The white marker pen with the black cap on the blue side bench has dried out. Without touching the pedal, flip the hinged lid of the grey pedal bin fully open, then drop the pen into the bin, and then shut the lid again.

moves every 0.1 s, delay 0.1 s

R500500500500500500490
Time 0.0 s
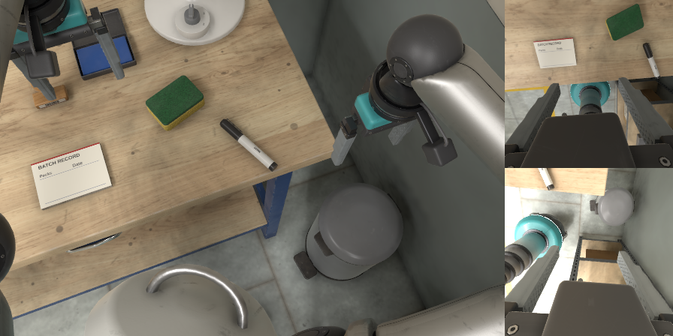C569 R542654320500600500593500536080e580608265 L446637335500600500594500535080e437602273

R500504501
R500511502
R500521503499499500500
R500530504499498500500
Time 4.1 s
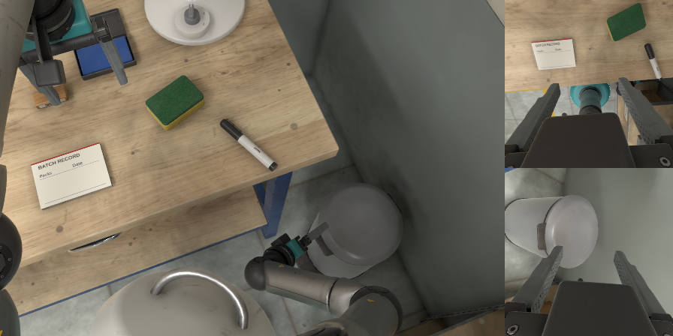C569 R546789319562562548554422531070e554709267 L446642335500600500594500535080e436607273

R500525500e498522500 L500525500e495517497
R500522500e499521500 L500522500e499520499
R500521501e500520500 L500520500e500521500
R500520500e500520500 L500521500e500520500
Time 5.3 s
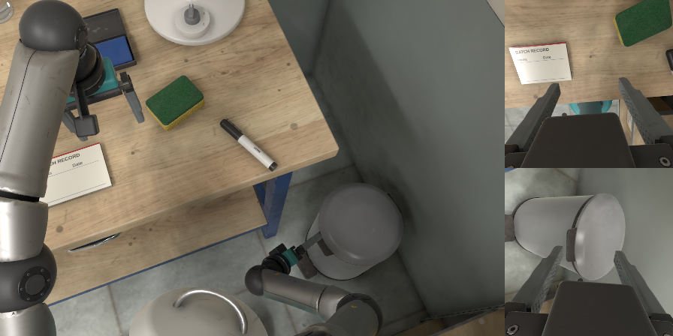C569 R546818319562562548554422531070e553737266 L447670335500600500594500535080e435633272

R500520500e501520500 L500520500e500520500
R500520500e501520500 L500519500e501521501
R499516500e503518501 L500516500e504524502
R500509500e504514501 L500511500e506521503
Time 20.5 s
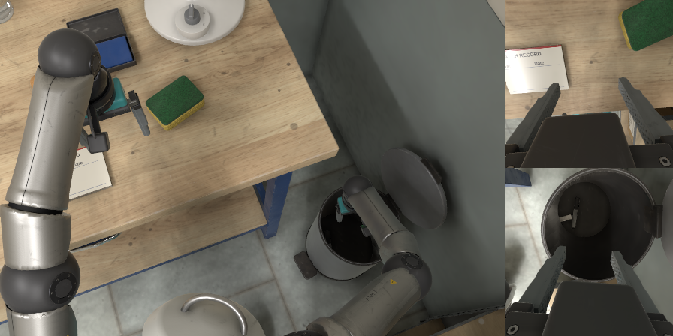C569 R576817338516599499597485516070e573721283 L446681335500600500594500535080e436647273

R500499501
R503494502500499498500
R508488503500498496500
R513479505500496493500
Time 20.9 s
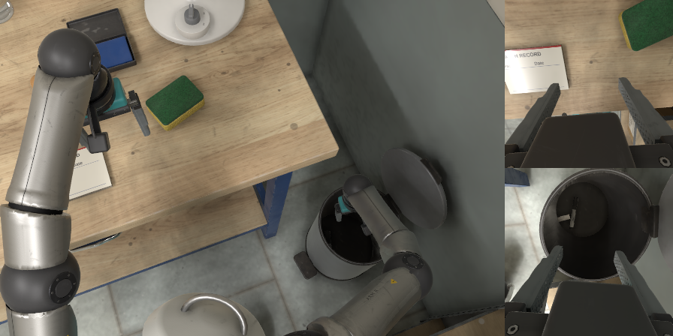C569 R577815339519598500597482518071e574719283 L446681335500600500594500535080e436647273

R518471507500495490500
R523463509500494488500
R527458510501494486500
R529456511501493485500
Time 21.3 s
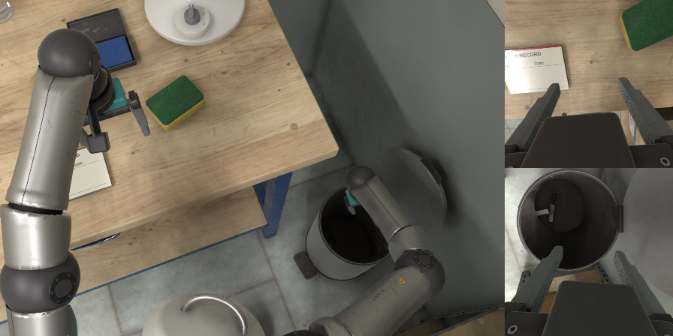C569 R586799342535594502590465526071e578712283 L446681335500600500594500535080e436647273

R529456511501493485500
R529457511501494485500
R529461510502494486500
R527467510502495489500
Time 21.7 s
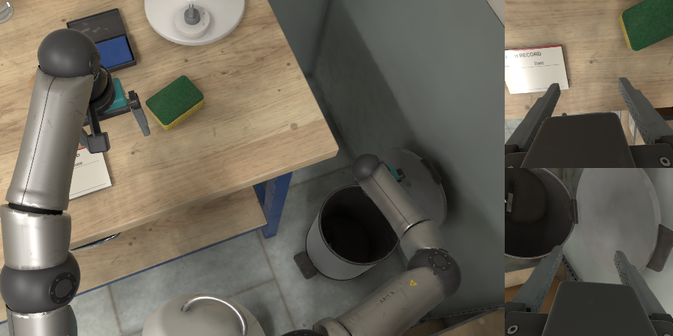C569 R597783346552585507579449533071e580706283 L446681335500600500594500535080e436647273

R524472509501496490500
R518479507501497492500
R513486505501498495500
R507493503
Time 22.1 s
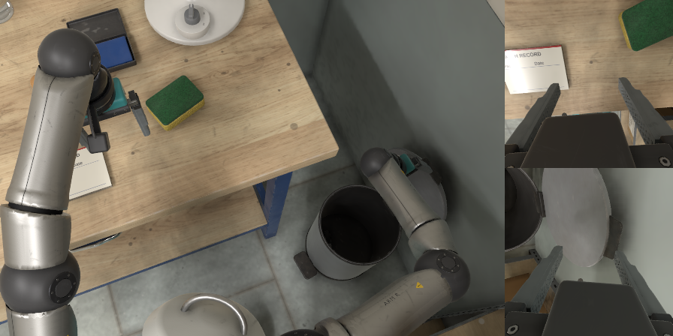C569 R606772350562577512570438536071e582701281 L446681335500600500594500535080e436647273

R502498501
hold
hold
R505504503500499500500
R512507507
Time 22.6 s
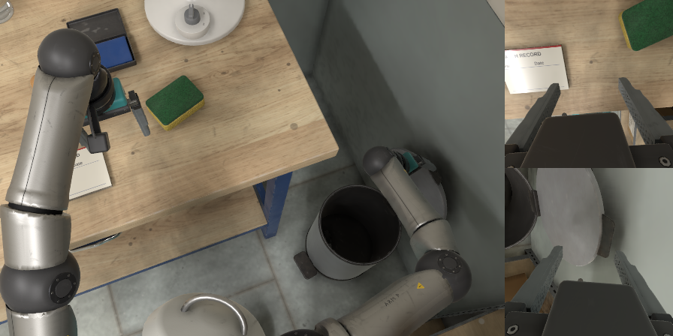C569 R608770350563577512569437536071e582701281 L446681335500600500594500535080e436647273

R518511510499499499500
R521512512499498499500
R516515510
R509515506
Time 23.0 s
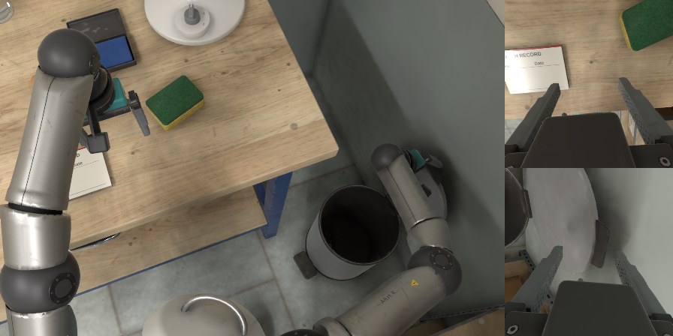C569 R615775354563576513568438538071e579705284 L446681335500600500594500535080e436647273

R501513501
R495508497
R489504493501500500500
R485501490502499500500
